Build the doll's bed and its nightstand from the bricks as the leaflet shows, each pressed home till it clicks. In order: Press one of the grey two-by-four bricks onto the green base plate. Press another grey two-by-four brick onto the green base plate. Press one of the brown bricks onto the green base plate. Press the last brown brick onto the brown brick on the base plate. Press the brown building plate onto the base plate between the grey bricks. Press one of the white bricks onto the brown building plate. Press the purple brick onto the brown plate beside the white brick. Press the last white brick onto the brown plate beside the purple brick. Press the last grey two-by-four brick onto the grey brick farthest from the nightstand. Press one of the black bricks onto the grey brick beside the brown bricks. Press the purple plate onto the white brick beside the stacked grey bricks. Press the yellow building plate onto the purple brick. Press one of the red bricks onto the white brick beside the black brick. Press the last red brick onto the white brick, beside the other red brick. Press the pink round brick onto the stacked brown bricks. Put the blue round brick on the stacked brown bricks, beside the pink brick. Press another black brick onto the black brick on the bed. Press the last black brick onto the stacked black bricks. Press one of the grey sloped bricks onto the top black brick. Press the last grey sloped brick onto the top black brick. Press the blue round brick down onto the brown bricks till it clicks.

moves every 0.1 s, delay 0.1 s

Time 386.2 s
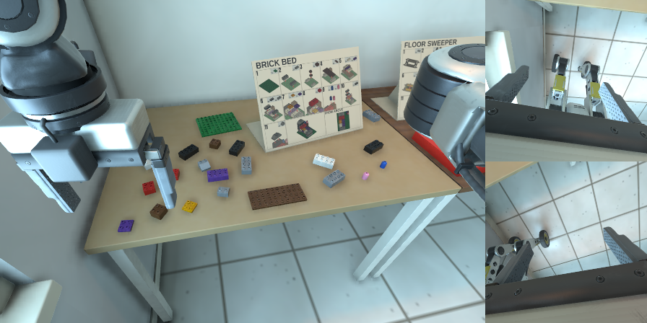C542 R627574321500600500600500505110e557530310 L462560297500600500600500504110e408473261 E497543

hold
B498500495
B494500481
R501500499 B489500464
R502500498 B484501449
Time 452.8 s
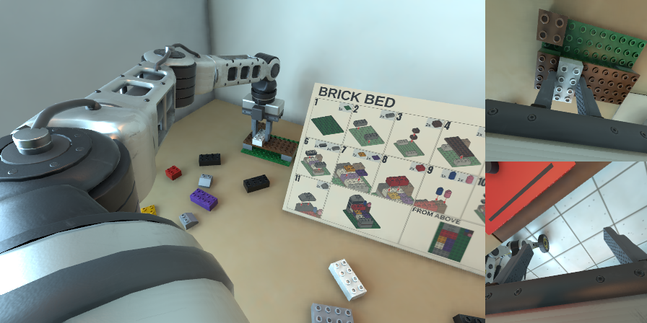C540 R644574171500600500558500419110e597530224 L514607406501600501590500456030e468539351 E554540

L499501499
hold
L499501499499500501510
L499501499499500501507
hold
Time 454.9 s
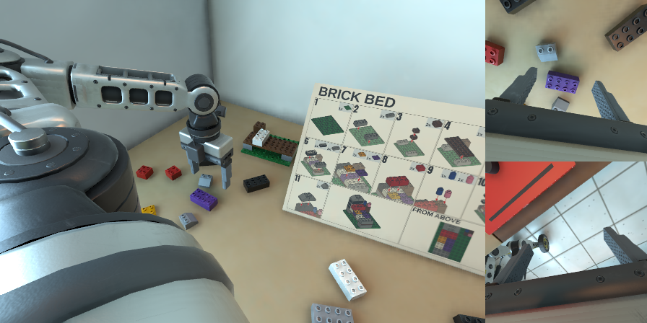C540 R644574171500600500558500419110e597530224 L478604354500600500584500445086e415531328 E554540

L492511487499501500500
L497505495
hold
hold
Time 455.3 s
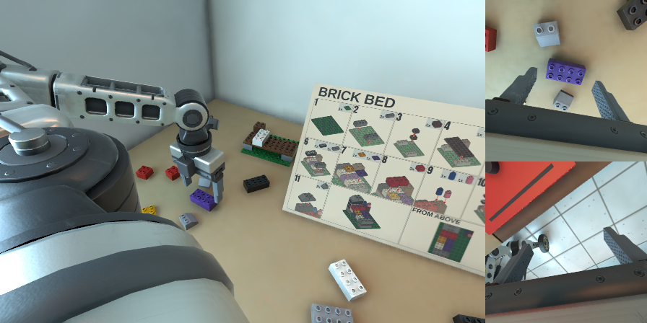C540 R644574171500600500558500419110e597530224 L475607349500600500583500444086e411531324 E554540

L499506500
L500513500
L500517501
L500516501
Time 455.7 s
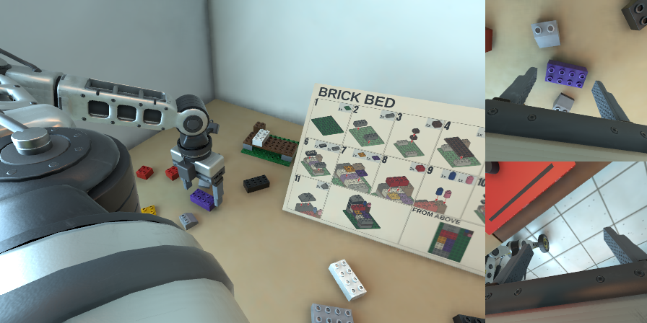C540 R644574171500600500558500419110e597530224 L475611349500600500583500444086e412531325 E554540

L500511500
L500506500
hold
hold
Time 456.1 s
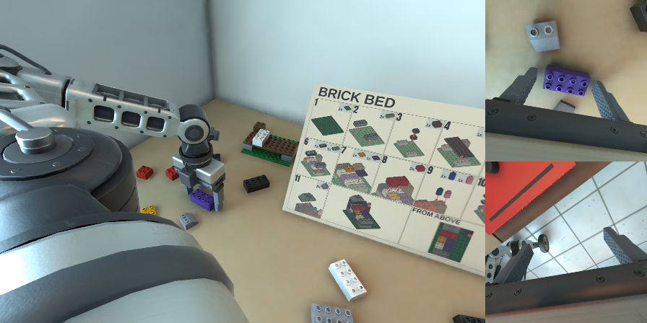C540 R644574171500600500558500419110e597530224 L475615349500600500583500445086e413531327 E554540

L500500500500500500460
L500500500500500500460
L500500500500500500460
L500500500500500500490
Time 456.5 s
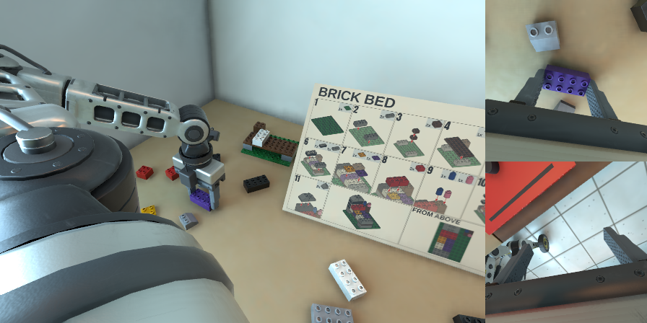C540 R644574171500600500558500419110e597530224 L475615349500600500583500445062e413531327 E554540

L500500500500500500490
L500500500500500500490
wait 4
L502487501500502500500
L505475505500506500500
L513469515500514500500
L523469526500522500500
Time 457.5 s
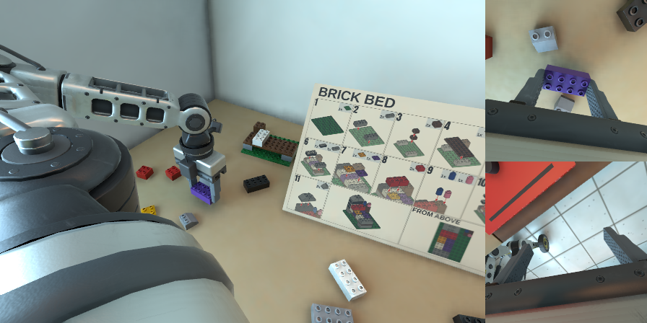C540 R644574171500600500558500419110e597530224 L477608351500600500579500439062e412531326 E554540

L531473535500528500500
L535479539500532500500
L536484540500533500500
L536488541501534500500
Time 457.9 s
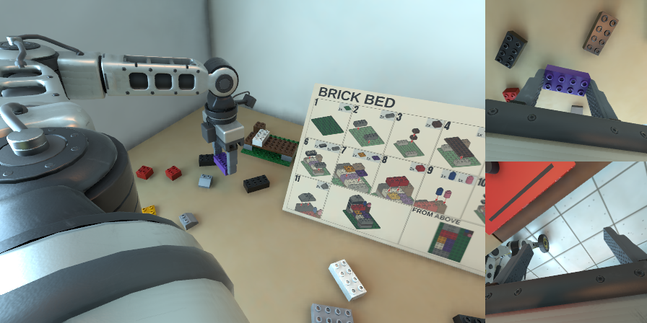C540 R644574171500600500558500419110e597530224 L490597366500600499546499411062e423532336 E554540

L537492541501534500500
L537494542501534500500e546500522
L537496543501534500500e550499519
L537499543501532500500e555500516
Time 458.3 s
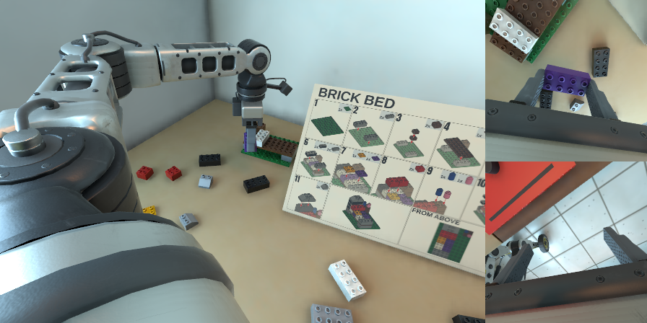C540 R644575171500600500558500419110e597530224 L506594384500600499496499400062e442534346 E554540

L535504540501528500500e554502510
L530508536502523500500
L519515524502514500500
L508519512501506500500
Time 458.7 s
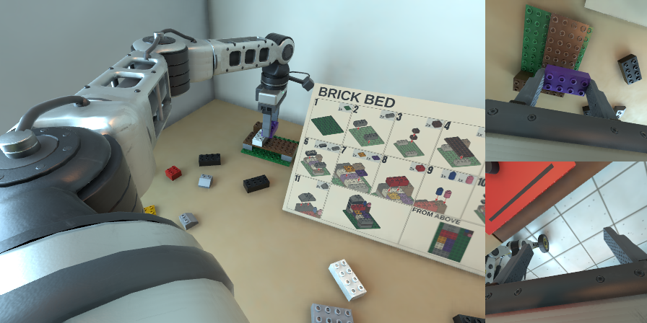C540 R644574171500600500558500419110e597530224 L521597400499600499457499410062e469535351 E554540

L501513505501502500500
hold
L500501500
hold
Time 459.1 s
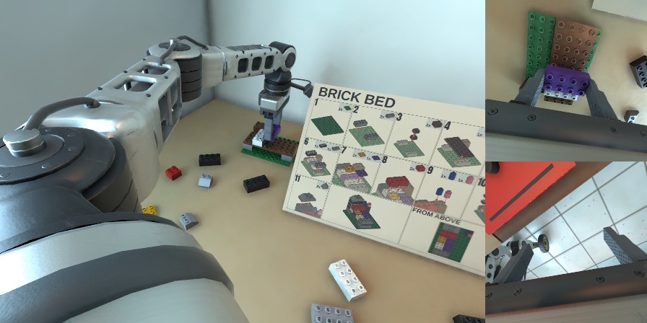C540 R644574171500600500558500419110e597530224 L522600402500600500456500410062e471536351 E554540

hold
hold
L500504499
L500509499
L500512500
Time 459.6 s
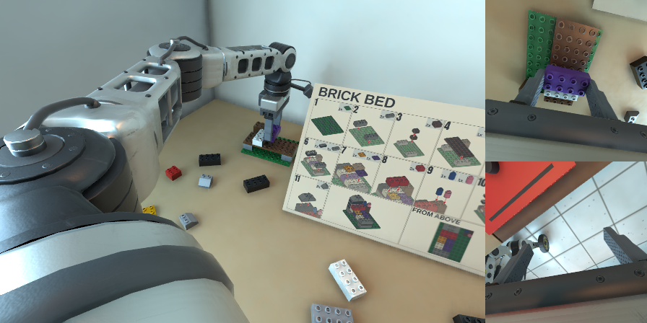C540 R644574171500600500558500419110e597530224 L522601402499600500456500410062e471537351 E554540

L500511500
L499508501
L498505502
L498504501
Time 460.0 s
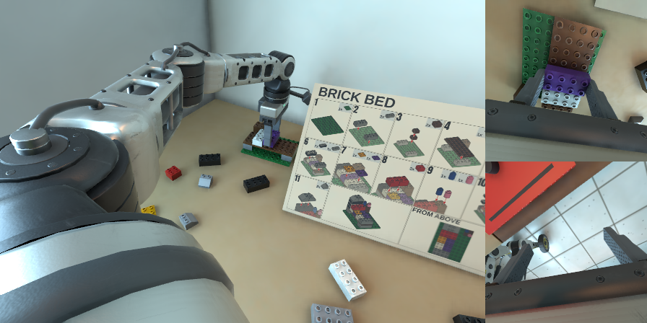C540 R644574171500600500558500419110e597530224 L522605402499600500456500410062e472539351 E554540

L499504500
L500506500
L500509500
L500514500
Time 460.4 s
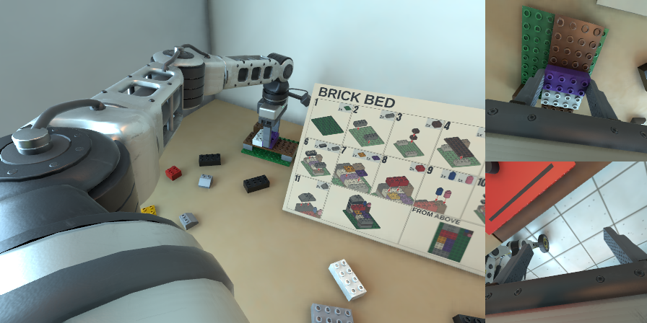C540 R644574171500600500558500419110e597530225 L521607402500600500456500410062e472539351 E554540

L499519500
L499518500
L499516500
L500509500
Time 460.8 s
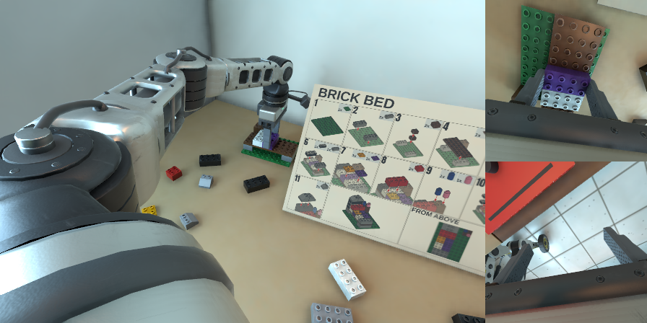C539 R644575171500600500558500419110e597530225 L521608403500600500456500410062e473540352 E554540

L500502500
L500500500
hold
hold
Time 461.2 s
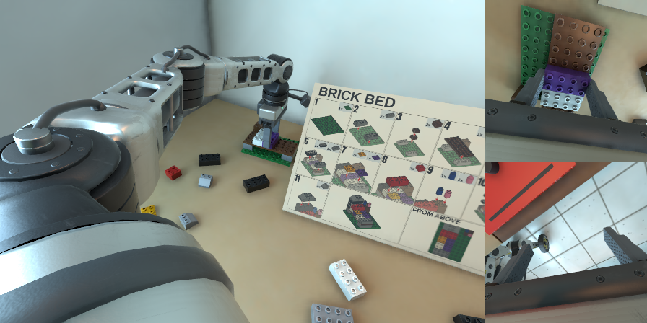C540 R644574171500600500558500419110e597530224 L521607402500600500456500410062e472540351 E554540

L499500499500500500510
L499500499500500500507
L500500500
hold
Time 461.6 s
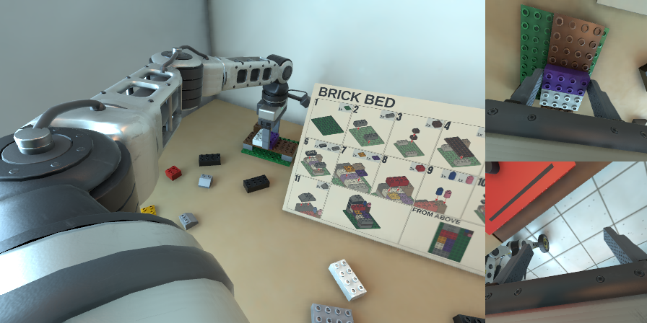C540 R644574171500600500558500419110e597530224 L521607402500600500456500410069e471540351 E554540

L500498500
L500486500
L499473497
L495464484500496500500e478482502
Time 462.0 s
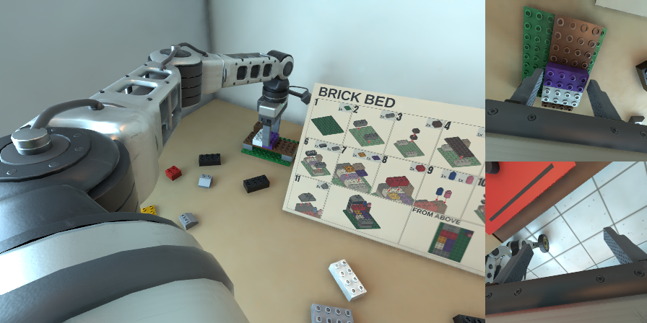C540 R644574171500600500558500419110e597530224 L521601401500600500456500410069e470537351 E554540

L490462469499493500516
L488469456499491500500
L490478447500490500500
L493486441500489500500
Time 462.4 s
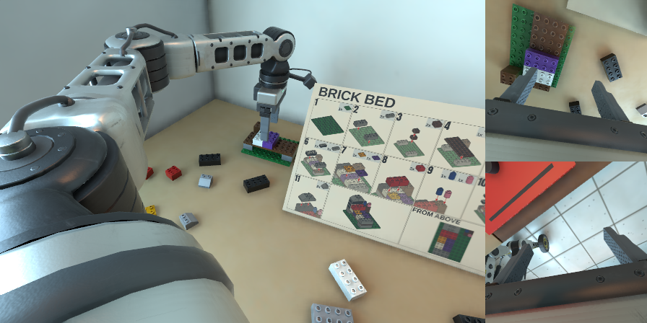C540 R644574171500600500558500419110e597530224 L517589387500600501466501406085e457532350 E554540

L497492439499488500500
L502496439498487500500
L506499439499487500500
L510503439499488501500
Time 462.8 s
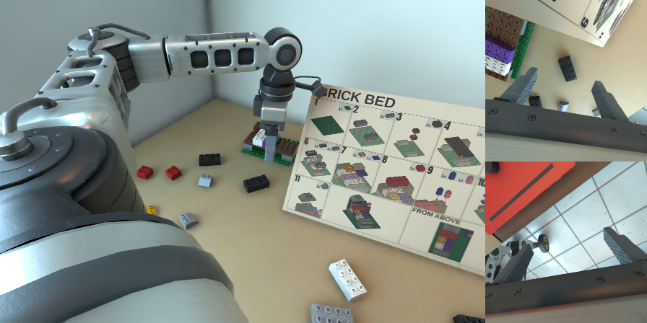C540 R644574171500600500558500419110e597530224 L517585361500600501483501401085e446532348 E554540

L513505440499487501500e513498504
L518508441499487500500e523498507
L522510443499487500500
L526513445499488500500
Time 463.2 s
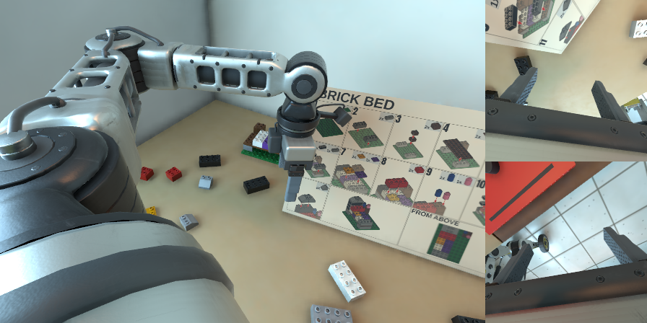C540 R644575171500600500558500419110e597530224 L523589335500600501502501400085e451532349 E554540

L529514447499488500500e549504506
L531517450499489500500e555503502
L533520454499489499500
L533523460499490499500
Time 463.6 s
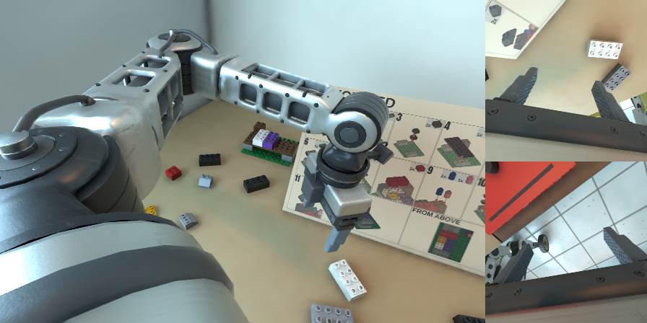C540 R644574171500600500558500419110e597530224 L538595310500600500522501402085e478534351 E554540

L531525468499492500500
L523525479500494500500
L513522488500496499500
L505514495
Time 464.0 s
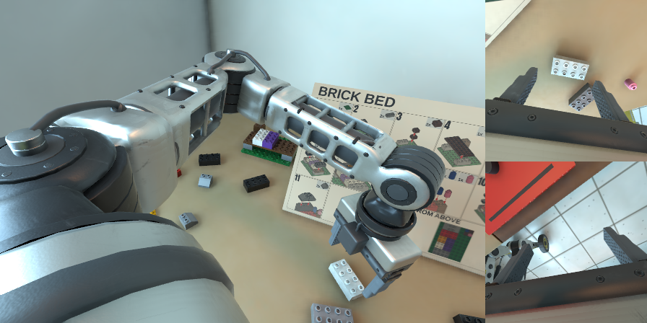C540 R644574171500600500558500419110e597530224 L547605301499600500531501405085e492539347 E554540

hold
hold
L500499501500500500500
L500501501
L500506501
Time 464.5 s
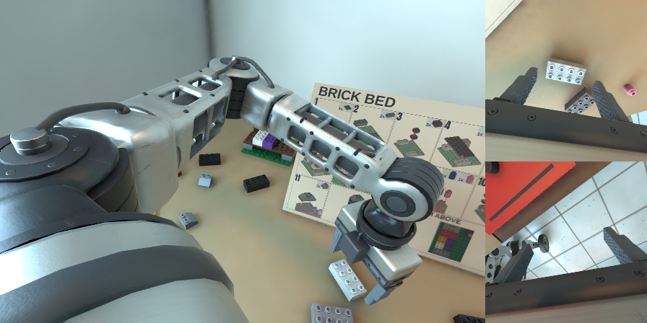C540 R644574171500600500558500419110e597530224 L548607300500600500531500405085e494541346 E554540

L500512501
L501516501
L500516500
L500511500
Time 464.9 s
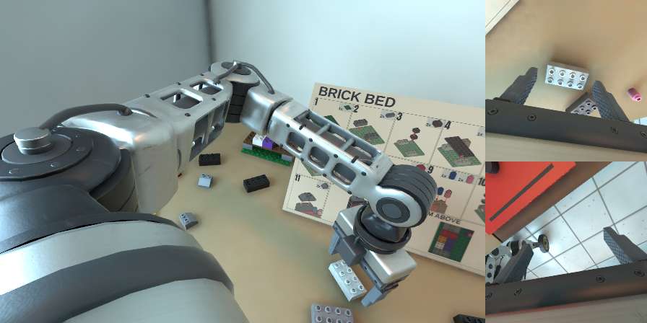C540 R644574171500600500558500419110e597530224 L548612300500600500532500405085e494543346 E554540

L500506499
L500503500
hold
hold
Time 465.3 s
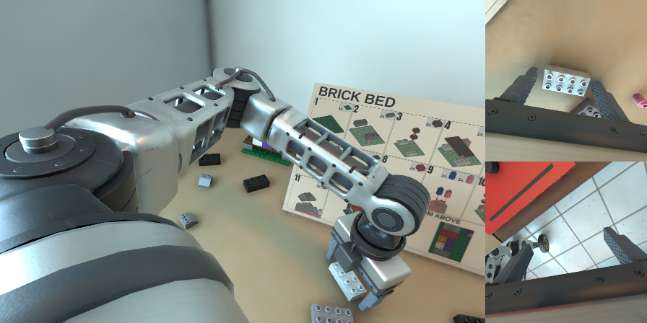C540 R644574171500600500558500419110e597530224 L548615300500600500531500405085e494545346 E554540

L500500500500500500460
L500500500500500500460
L500500500500500500460
L500499500500500500490
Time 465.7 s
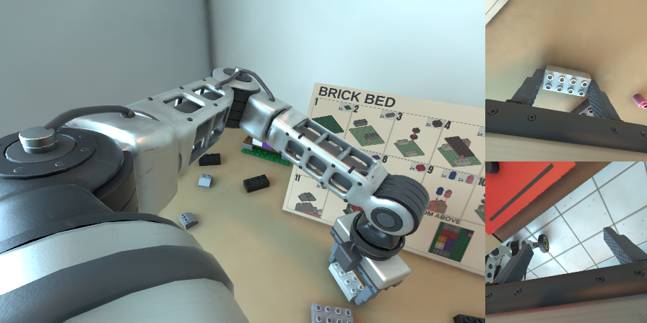C540 R644574171500600500558500419110e597530224 L548615300500600500531500405063e494545346 E554540

L500499500500500500490
L500500500500500500490
hold
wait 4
L500486500
